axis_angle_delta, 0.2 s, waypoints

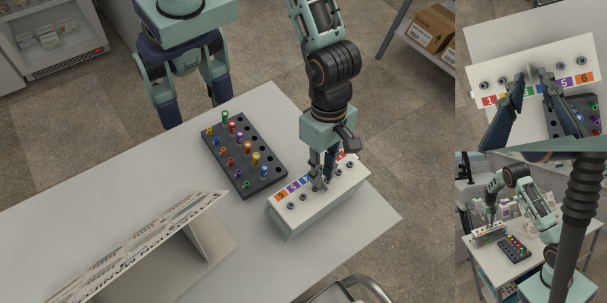R 685 2 154, 27 1 -96, 2 -100 0, 26. Base. Camera 839 -354 792, -43 28 -86, 54 84 0

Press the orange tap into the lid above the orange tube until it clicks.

position: -3.1 -1.6 0.6; rotation: 0.15 0.96 -0.24 2.1
base: 0.0 0.0 0.0
